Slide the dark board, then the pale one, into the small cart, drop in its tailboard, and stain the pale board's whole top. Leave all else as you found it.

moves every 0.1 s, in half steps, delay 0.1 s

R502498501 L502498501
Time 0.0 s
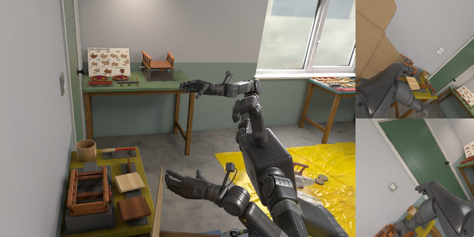C525 R524612587424520438435475572096t515488623i521606624m504606625r487607622l472604602e624626659 L515649463471519594596508528096t515512623i521394624m504394625r487393622l472396602e612691405

R504494501 L503494503
R506486502e502490501 L504484501e502490501
R509474502500500503500e503476503 L507472501499500502500e504480501
R509464502e505460504 L507462501500500503500e509466502
R509460502e506448502 L506458502e511452502
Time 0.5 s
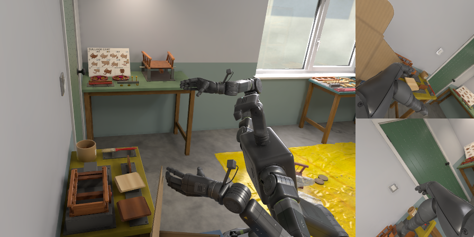C525 R525609587424519438435475572096t515488623i521606624m504606625r487607622l472604602e624624659 L516645463471519594596509528096t515512623i521394624m504394625r487393622l472396602e612688405

R506452502e507440501 L504452501e513440501
R504446501e507436498 L503444503e513432501
R502442501e507436495 L502440501e507434501
R502448501e505440497 L500446500e503448503
R500454503e506444500 L500454500e500460506
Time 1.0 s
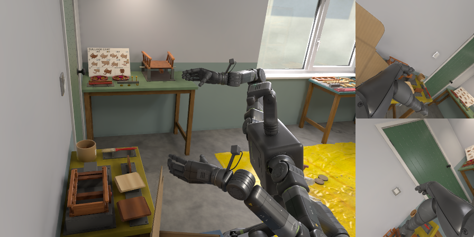C525 R526595587424519438435475572096t515488623i521606624m504606625r487607622l472604602e626610659 L517631463471518594596509528096t515512623i521394624m504394625r487393622l472396602e615673405

R500456503e506444500 L500458503e498464506
R500456503e504444498 L500456503e498464506
R500454503e504444498 L500452503e496464507
R499454502e501446498 L500452500e496462507
R499456502e501448498 L499456502e496464507
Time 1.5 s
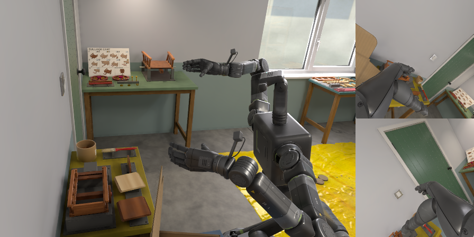C525 R526584587424519438435475572096t515488623i521606624m504606625r487607622l472604602e627595658 L517620463471518594596509528096t515512623i521394624m504394625r487393622l472396602e614664407

R499460502e501450498 L499460502e498466506
R499460502e503450500 L499460502e496466507
R499460502e500452500 L499460502e499464507
R499456502e500452500 L499456502e496462507
R499458502e500452500 L499456502e496462507
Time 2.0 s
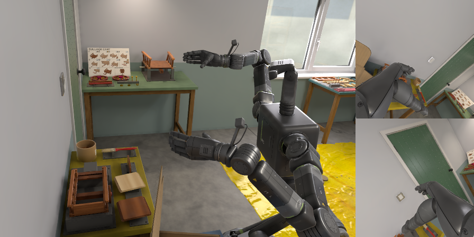C525 R526573587424519438435475572096t515488623i521606624m504606625r487607622l472604602e628582658 L517610463471518594596509528096t515512623i521394624m504394625r487393622l472396602e613655408

R499456502e500452500 L499456502e496462507
R497458503e500452500 L497460503e499462507
R497460503e499454502 L499460502e498462506
R496460502e497454500 L497458500e498462506
R496458502e497456500 L497458500e498460506
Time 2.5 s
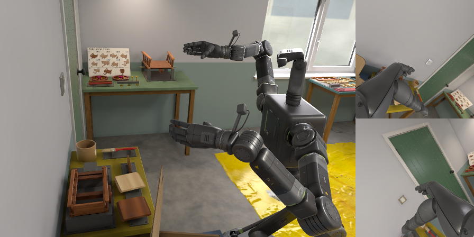C525 R526563587424519438435475572096t515488623i521606624m504606625r487607622l472604602e628570658 L517599463471518594596509528096t515512623i521394624m504394625r487393622l472396602e612645410

R496456502e497456500 L497458503e495462506
R499460502e497458503 L497458503e496464507
R499458502e497456503 L499458502e496462507
R497458503e496456502 L499456502498500499500e498460506
R496456502498500499500e496456502 L497456500e495460506
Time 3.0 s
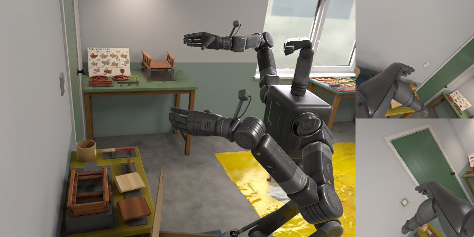C525 R525552587424519438435475572096t515488623i521606624m504606625r487607622l472604602e627559658 L516588463471518594596509528096t515512623i521394624m504394625r487393622l472396602e611635412

R496462502e493460505 L497460500e498462506
R499470502e492464506 L499470502e502468504
R499478502e492474506 L497478503e500478506
R499488502e493488505 L497486503e496492505
Re495500503 L499494502e495500503
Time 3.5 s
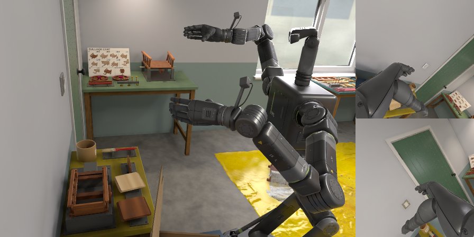C525 R524544587424520438435475572096t515488623i521606624m504606625r487607622l472604602e625549659 L516581463471519594596508528096t515512623i521394624m504394625r487393622l472396602e611627413

hold
hold
hold
B501499502
B504497510
B510493522
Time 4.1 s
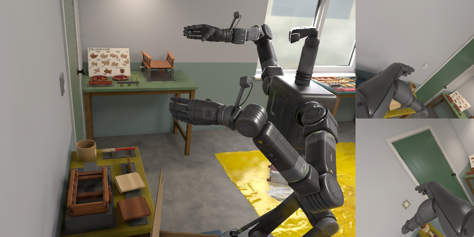C525 R524544586424519437434475571096t515488623i521606624m504606625r487607622l472604602e624549660 L516580462470519594595509528096t515512623i521394624m504394625r487393622l472396602e611627414

R495500503501500498500 B516489534
R489502506 B521485545
B525482554
B529480563
B532479569
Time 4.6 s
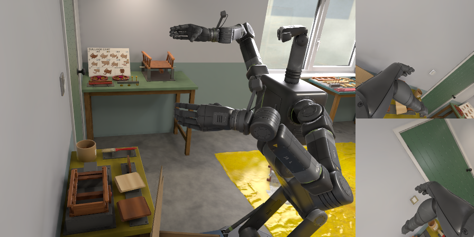C525 R507544574435520426424475560096t515488623i521606624m504606625r487607622l472604602e598549662 L519580450456519588590509543096t515512623i521394624m504394625r487393622l472396602e619627417

B535478574
B536477576
L496500499501500498500 B536477576
B534477574
B533478571
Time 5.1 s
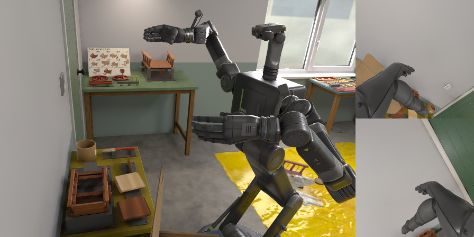C525 R483544546459520411410475536096t515488623i521606624m504606625r487607622l472604602e547549656 L529580430433519572574508567096t515512623i521394624m504394625r487393622l472396602e635627426

B531479566
B527482559
B523484550
B519487541
B513490530
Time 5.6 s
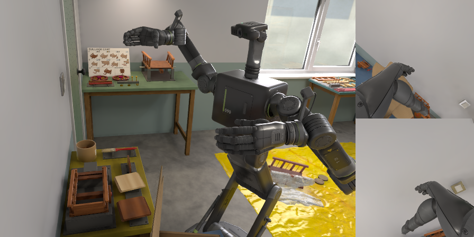C525 R470544519480520404404476515096t515488623i521606624m504606625r487607622l472604602e506549640 L541580417419519555557508582096t515512623i521394624m504394625r487393622l472396602e646627437

B507495517
hold
hold
hold
hold
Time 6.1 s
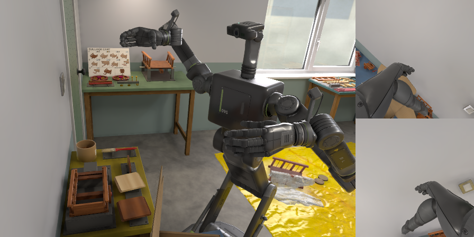C525 R469544514484520403404475511096t515488623i521606624m504606625r487607622l472604602e496549635 L544580415416519551553508584096t515512623i521394624m504394625r487393622l472396602e648627441

hold
hold
hold
hold
hold
Ri500501500
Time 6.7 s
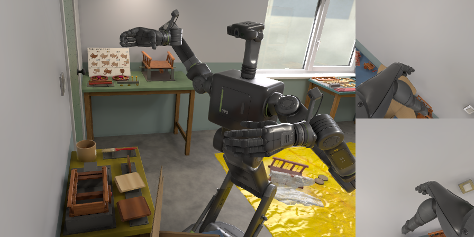C525 R469544514484520403404475511096t515488623i521606624m504606625r487607622l472604602e496549634 L544580415416519551553508584096t515512623i521394624m504394625r487393622l472396602e648627441

Rt500495498i500506497m500503498r500501500
Rt497487494i500514492m500510494r500506497l500503498
Rt500481488i500520487m500516490r500511493l500507495
Rt501481486i500520485m500517488r500519487l498515488
Rt499488489i500513488m500511491r500514489l498516486
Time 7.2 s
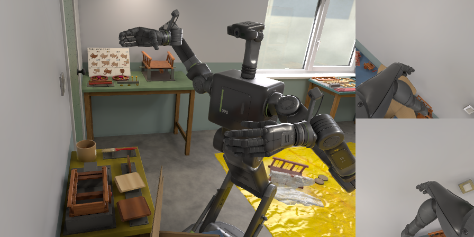C525 R469544514484520403404475511096t514476618i521617619m504616620r487612619l472606601e496549634 L544580415416519551553508584096t515512623i521394624m504394625r487393622l472396602e648627441

Rm500509492
Rr500507494
Rt501499499r500505496l499504495
R498504499t502503503i500495504m500496504r500496503l502496505
R501518493506498500500t502509507i500489509m500489509r500493506
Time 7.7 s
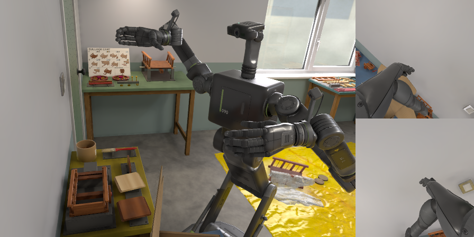C525 R469544514484520403404475511096t513464607i521630607m504630608r487630605l470623586e496549634 L544580415416519551553508584096t515512623i521394624m504394625r487393622l472396602e648627441

R502540483511498499500t501509507i500497501m500499500r500495505l501498503e479506484
R502566473517496499500t501499499i500498501m500499501l500499501e470508474
R503584463520494499500t500501501i500496503m500496503r500496503l500499501e468506464
R506596457524492500500i500497503m500496504e463506454
R507602456527494500500i500496503m500495504e454514446
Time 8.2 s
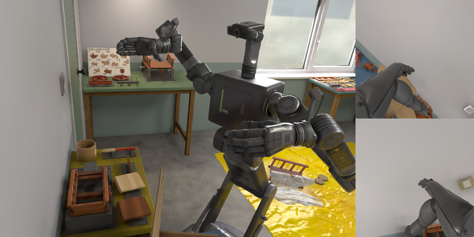C525 R470557509487530406403475505096t515469611i521623613m504624613r487623611l472618592e491550630 L544580415416519551553508584096t515512623i521394624m504394625r487393622l472396602e648627441

R506602457527494500500t500502502i500498502e452518442
R506604457525492498500t500503502e456520438
R507602456524492500500t500506503i500496502m500498501e454524434
R507604456527494500500t500499499i500499500m500499500e448536428
R505602454527494500500t500499499e453540427
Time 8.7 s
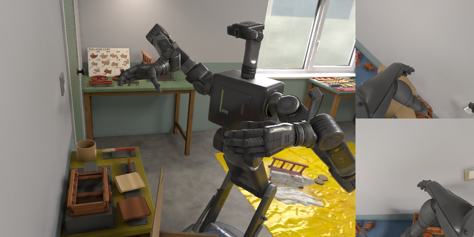C525 R472584497492551414403475494096t515475616i521618617m504619617r487620613l472616593e480554614 L544580415416519551553508584096t515512623i521394624m504394625r487393622l472396602e648627441

R505602454525492498500t500499500i500502499m500501500e461540426
R507602456525492498500m500501500e474528424
R508602457524494500500
R508602457526494501500
R508602457527494500500
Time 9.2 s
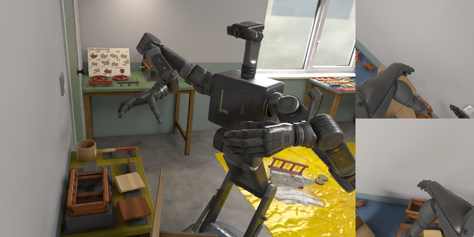C525 R474612486497570428404478482096t515475616i521618616m504619617r487620613l472616593e472562594 L544580415416519551553508584096t515512623i521394624m504394625r487393622l472396602e648627441

R507602456525492498500e479558423
R504594461523494498500e463600442
R501560480514496499500e472582468
hold
hold
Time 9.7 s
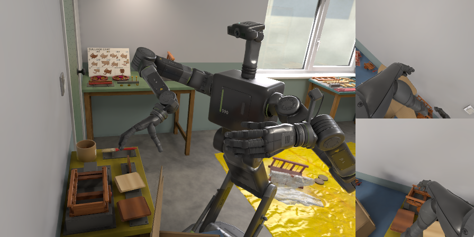C525 R476636476501583444405483473096t515475616i521618616m504619617r487620613l472616593e467577577 L544581414416519551553508584096t515512623i521394624m504394625r487393622l472396602e648627441

hold
hold
R499498502
hold
hold
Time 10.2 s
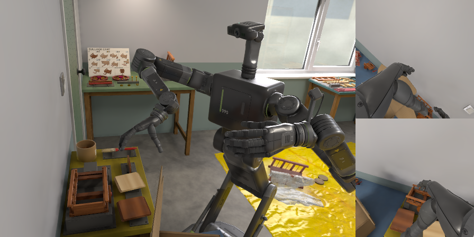C525 R476636476501583444405483473096t515475616i521618616m504619617r487620613l472616593e467577577 L544580414416519551553508584096t515512623i521394624m504394625r487393622l472396602e648627441

hold
R499496507
R499496507
hold
hold
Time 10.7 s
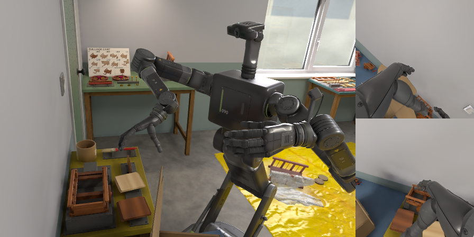C525 R476636476501583444405483473096t515475616i521618616m504619617r487620613l472616593e467577578 L544580415416519551553508584096t515512623i521394624m504394625r487393622l472396602e648627441

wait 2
R499498507
R494498513503498500500
R486498519e500490518
R480500525506496500500e502484525
R478500531507496498500e502482531
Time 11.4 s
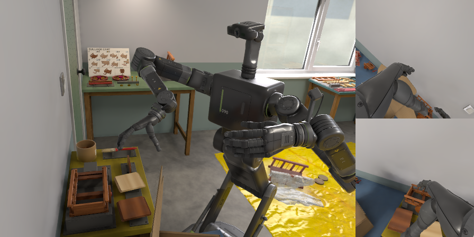C525 R474636478502584445405484472096t515475616i521618616m504619617r487620613l472616593e466576580 L544580414416519551553508584096t515512623i521394624m504394625r487393622l472396602e648627441

R477500538507496498500e503480540
R475498544505494497500e505478546
R472498550507492495500e507478556
R470496556507492492500e509478563
R472496563505492491500e510480570
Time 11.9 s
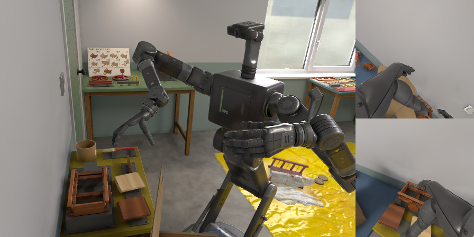C525 R467636488507587451407488466096t515475616i521618616m504619617r487620613l472616593e467571591 L544581414416519551553508584096t515512623i521394624m504394625r487393622l472396602e648627441

R475492565502492489500e514484576
R482492566496490486500e517488581
R487488566493490483500e520494587
R494484564487488481500e523502589
R501480559480488480500e525512590
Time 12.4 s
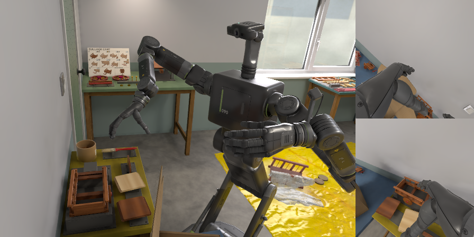C525 R463634505522584450409499458096t515475616i521618616m504619617r487620613l472616593e471568611 L544580415416519551553508584096t515512623i521394624m504394625r487393622l472396602e648627441

R508472555472486481500e526522592
R516466546466486481500e526532589
R521460540458486482500e528542586
R521454534452490482500e528556580
R511456530454496483500e525566569
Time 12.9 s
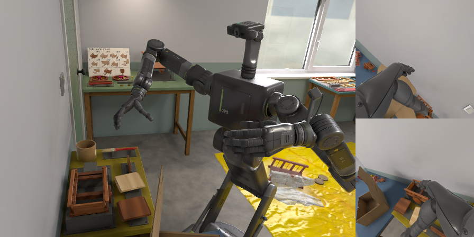C525 R467626516541561433415500448096t515475616i521618616m504619617r487620613l472616593e477575634 L544580415416519551553508584096t515512623i521394624m504394625r487393622l472396602e648627441

R495470530463504484500e521572558
R478496531479512484500e517578544
R468520528495518482500e514578536
R466536521504520480500e507582519
R474544509508518478500e500584506 Le500500500
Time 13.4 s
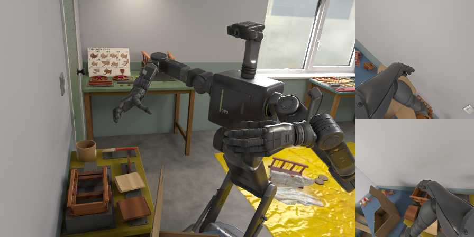C525 R463622523542539418411502455096t515475616i521618616m504619617r487620613l472616593e482594648 L544580415416519551553508584096t515512623i521394624m504394625r487393622l472396602e648627441

R486546495510514477500e492584491
R497546482510510477500e487584478
R508542470511506478500e482582466
R517540459511502481500e477574453
R526534449513498485500e472562444
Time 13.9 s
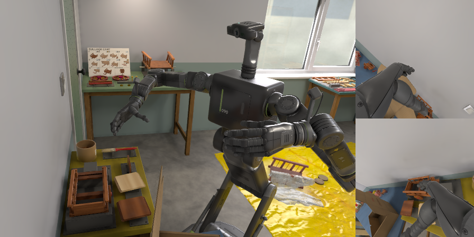C525 R461634519542538417409523465096t515475616i521618616m504619617r487620613l472616593e480615646 L544580415416519551553508584096t515512623i521394624m504394625r487393622l472396602e648626441

R536528441515494489500e469552433
R544520435517492493500e465540424
R548516433518490497500e463530417
R552508434519488503500e463516415
R554504438519488506500e466506412
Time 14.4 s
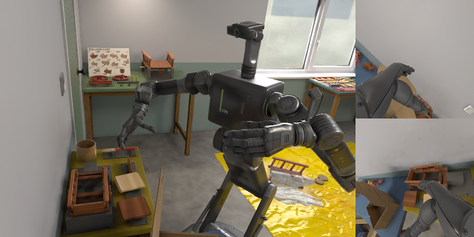C525 R472641504550546426414535463096t515475616i521618616m504619617r487620613l472616593e472627628 L544580415416519551553508584096t515512623i521394624m504394625r487393622l472396602e648626441

R553500443521488510500e468494409
R552496447521488513500e471482408
R549492453521488518500e474472411
R544490459521490521500e477464414
R539488465520492523500e482458420
